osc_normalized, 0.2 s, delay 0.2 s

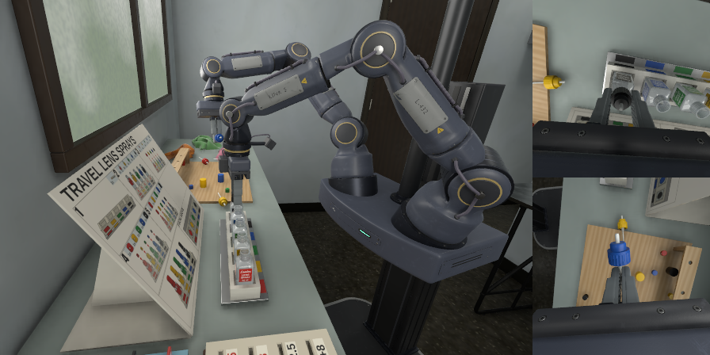R 482 -350 192, 0 32 -95, 100 0 0, 2. L 487 -104 95, -1 0 -100, 13 99 0, 26. Base. Camera 678 508 410, -38 -85 -37, -92 39 6

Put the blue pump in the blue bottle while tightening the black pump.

[0.000, 0.000, 0.000, 0.000, 0.000, 0.000, 1.00, 0.005, -0.004, 0.000, 0.009, 0.008, -0.014, 0.26, 0.000, 0.000, 0.000]
